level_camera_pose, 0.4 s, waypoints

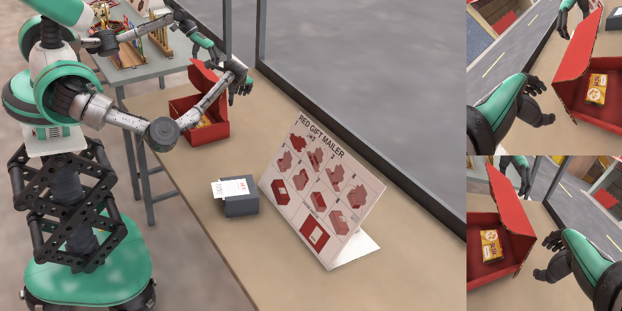R 2 917 1551, -13 98 14, 33 -9 94, 57, tips 15 11 124, 21 83 125, 4 83 125, -13 84 122, -27 84 109. L -119 919 1806, 2 98 -19, -94 9 34, 57, tips 15 -11 124, 21 -83 126, 4 -83 125, -12 -84 122, -27 -85 109. Base. Camera 1111, 0 61 79, 100 0 0
R500729638487598514533491594057t500500500i500500500m500500500r500500500l500500500 L470730702502598481406509534057t500500500i500500500m500500500r500500500l500500500 B500500500

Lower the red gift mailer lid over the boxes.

R500729638490599513529491595061t500498500i500502500m500502500r500502500l500503500 L471730701502599484408509538061t500503500i500498500m500498500r500498500l500498500
